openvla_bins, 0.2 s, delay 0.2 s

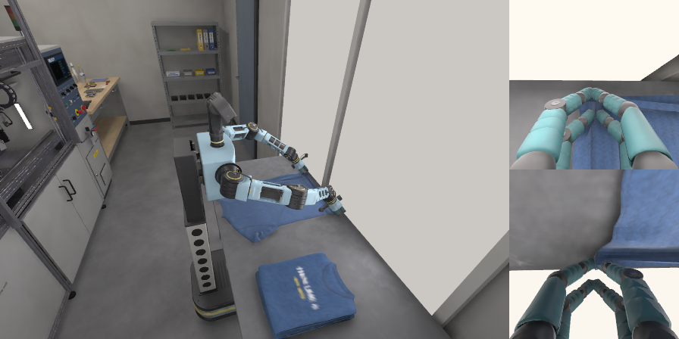R 498 247 1360, 56 58 59, -27 -54 79, 0, tips 19 -3 131, 19 7 133, -19 3 132, -19 -6 132. L 367 15 1698, 59 57 58, 28 53 -80, 0, tips 18 2 131, 19 -7 133, -19 -5 133, -19 10 132. Base. Camera 1810, 1 -83 -56

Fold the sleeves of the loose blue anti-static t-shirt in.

129 127 128 128 129 127 88 128 119 128 128 138 127 128 135 129 128 121 128 128 127 128 128 128 128 74 128 133 128 128 122 128 128 118 127 128 137 128 128 128 128
